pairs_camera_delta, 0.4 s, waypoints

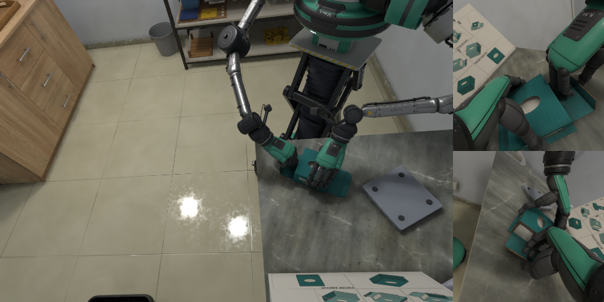R 219 38 926, 25 58 77, 85 24 -46, 9, tips 16 34 123, 23 59 125, 6 55 122, -10 42 57, -21 41 51. L 308 64 872, -2 53 85, 49 -74 47, 96, tips 15 22 117, 21 -109 122, 4 -105 125, -13 -105 122, -28 -105 102. Base. Camera 834, -12 -54 -83

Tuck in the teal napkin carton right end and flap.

R: position x=-1 y=+1 z=+2 rotation rx=+0.3 ry=-0.4 rz=+0.2 grip=+3 thumb thumb_x=+0 thumb_y=-3 thumb_z=+0 index index_x=+1 index_y=+6 index_z=+0 middle middle_x=+0 middle_y=+11 middle_z=+3 ring ring_x=+0 ring_y=-1 ring_z=+4 little little_x=+1 little_y=+0 little_z=+3 | L: position x=+1 y=+3 z=+5 rotation rx=+0.2 ry=-0.2 rz=-0.5 thumb thumb_x=+1 thumb_y=-5 thumb_z=+2 index index_x=-1 index_y=+11 index_z=+4 middle middle_x=+0 middle_y=+4 middle_z=+0 ring ring_x=+0 ring_y=+4 ring_z=+1 little little_x=+0 little_y=+1 little_z=+0 | base forward=+0 left=+0 turn_left=+0.0
